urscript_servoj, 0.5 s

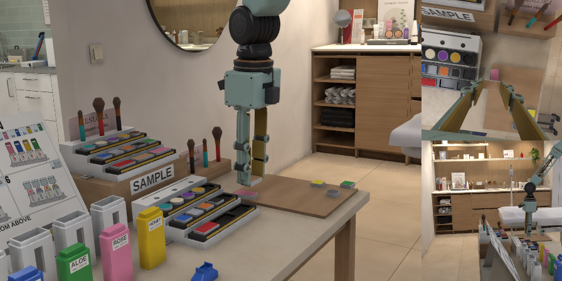R joints 16 32 112 2 33 -18, 717 -186 81, 5 1 -100, 0 -100 -1, 51. Torso joints 36. Camera 93 798 455, 58 -77 -25, -81 -59 -5
servoj([0.2740, 0.5557, 1.9555, 0.0389, 0.5802, -0.3102])
rq_move(182)
set_torso([0.036])

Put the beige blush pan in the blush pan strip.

servoj([0.1092, 0.5001, 2.0853, 0.1386, 0.4826, -0.2319])
rq_move(197)
